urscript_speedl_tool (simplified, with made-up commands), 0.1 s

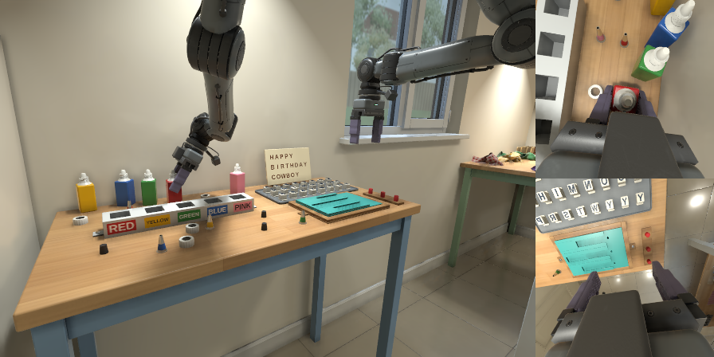R 316 63 871, 0 100 0, 85 0 52, 94. L -285 209 795, -46 85 -26, -49 0 87, 43. Base. Camera 269, 0 22 98, 100 -2 0

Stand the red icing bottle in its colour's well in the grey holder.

right: speedl(in_tool([0.000, 0.000, 0.000, 0.00, 0.00, 0.00]), a=5)
right: rq_move(0)
left: speedl(in_tool([0.030, -0.008, -0.037, 0.00, 0.00, 0.00]), a=5)
left: rq_move(155)
set_base([0.000, 0.000, 0.00])
